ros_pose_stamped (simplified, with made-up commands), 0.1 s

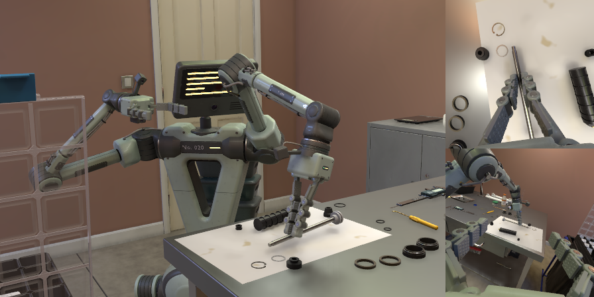R 390 2 254, 45 89 -10, 89 -45 0, 116. L 622 368 40, 28 -22 -93, -61 -79 0, 9. Camera 1610 502 402, -94 -27 -19, -27 96 -3
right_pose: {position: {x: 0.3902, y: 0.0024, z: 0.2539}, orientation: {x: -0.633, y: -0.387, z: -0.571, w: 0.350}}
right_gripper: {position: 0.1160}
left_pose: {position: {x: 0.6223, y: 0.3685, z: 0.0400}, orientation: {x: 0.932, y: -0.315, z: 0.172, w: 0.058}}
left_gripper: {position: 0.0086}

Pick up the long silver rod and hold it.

right_pose: {position: {x: 0.3923, y: 0.0445, z: 0.2361}, orientation: {x: -0.646, y: -0.413, z: -0.543, w: 0.342}}
right_gripper: {position: 0.1000}
left_pose: {position: {x: 0.6206, y: 0.3690, z: 0.0681}, orientation: {x: 0.925, y: -0.320, z: 0.193, w: 0.065}}
left_gripper: {position: 0.0000}
